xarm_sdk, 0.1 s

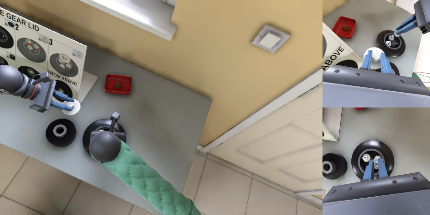R 648 62 86, 36 25 -90, 58 -82 0, 13. L 636 245 129, 42 -63 -66, -83 -56 0, 24. Camera 471 -118 905, 44 10 -89, 57 -80 18
right.set_servo_cartesian([648.2, 61.7, 86.1, -180.0, -26.1, 35.2])
right.set_gripper_position(99)
left.set_servo_cartesian([635.9, 245.4, 128.5, 179.9, -48.9, -56.1])
left.set_gripper_position(187)

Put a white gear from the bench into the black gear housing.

right.set_servo_cartesian([618.3, 76.8, 75.8, -180.0, -26.1, 33.7])
right.set_gripper_position(0)
left.set_servo_cartesian([635.8, 245.2, 128.8, 179.9, -48.9, -56.2])
left.set_gripper_position(3)
